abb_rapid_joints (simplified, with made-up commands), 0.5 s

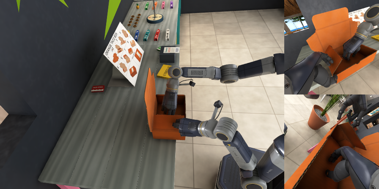R joints -5 67 -35 39 68 -83 -84, 597 66 18, 20 7 -98, -31 95 1, 29, tips 16 24 124, 23 65 124, 6 70 125, -10 40 66, -22 39 60. L joints 30 23 -22 125 24 -94 24, 477 182 105, 23 -37 -90, -97 -17 -18, 42, tips 16 -25 123, 22 -83 125, 6 -80 124, -10 -40 63, -21 -40 57. Torso joints 447. Base. Camera 354 710 874, 37 -60 -70, -90 -42 -12
T_ROB_R: MoveAbsJ [-5.4,66.8,-35.1,39.4,67.6,-82.7,-84.2], v10, fine, tool0;
T_ROB_R: g_MoveTo 28.6;
T_ROB_R: Set_thumb [15.5,23.7,124.3];
T_ROB_R: Set_index [23.2,65.0,124.1];
T_ROB_R: Set_middle [6.2,69.6,125.1];
T_ROB_R: Set_ring [-9.9,40.0,65.9];
T_ROB_R: Set_little [-21.6,39.1,59.5];
T_ROB_L: MoveAbsJ [29.8,23.4,-22.1,124.9,23.8,-93.7,24.2], v10, fine, tool0;
T_ROB_L: g_MoveTo 42.1;
T_ROB_L: Set_thumb [15.8,-24.8,123.4];
T_ROB_L: Set_index [22.4,-83.4,125.4];
T_ROB_L: Set_middle [6.1,-80.4,124.3];
T_ROB_L: Set_ring [-9.6,-39.9,62.9];
T_ROB_L: Set_little [-20.8,-39.5,56.7];
Set_torso [447.5];
Set_base [0.0,0.0,0.0];

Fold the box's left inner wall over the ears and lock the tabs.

T_ROB_R: MoveAbsJ [-5.6,66.1,-35.7,38.4,66.9,-81.9,-84.9], v20, fine, tool0;
T_ROB_R: g_MoveTo 40.0;
T_ROB_R: Set_thumb [16.3,22.4,124.5];
T_ROB_R: Set_index [25.9,84.3,127.5];
T_ROB_R: Set_middle [6.1,69.8,125.2];
T_ROB_R: Set_little [-21.4,39.2,59.4];
T_ROB_L: MoveAbsJ [33.3,19.3,-26.7,120.4,27.7,-83.4,-6.3], v80, fine, tool0;
T_ROB_L: g_MoveTo 65.0;
T_ROB_L: Set_thumb [14.8,-6.8,124.4];
T_ROB_L: Set_index [24.3,-87.1,125.2];
T_ROB_L: Set_middle [6.1,-87.4,125.3];
T_ROB_L: Set_ring [-9.6,-39.9,65.5];
T_ROB_L: Set_little [-20.9,-39.5,59.3];
Set_torso [446.5];
Set_base [-0.1,0.0,0.0];
